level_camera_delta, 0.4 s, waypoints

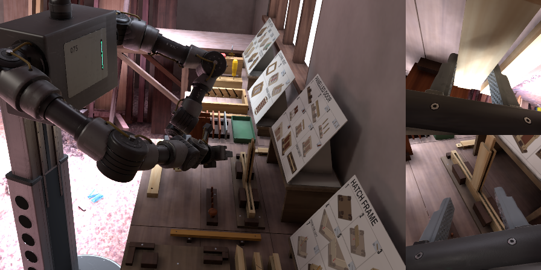R 119 766 1245, 49 46 74, 87 -37 -34, 56. L -35 945 1519, 4 88 48, -100 8 -5, 41. Base. Camera 1015, 3 49 87, 100 -7 0

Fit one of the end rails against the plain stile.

R500500500500500500500 L596460519473457436490 B500500500
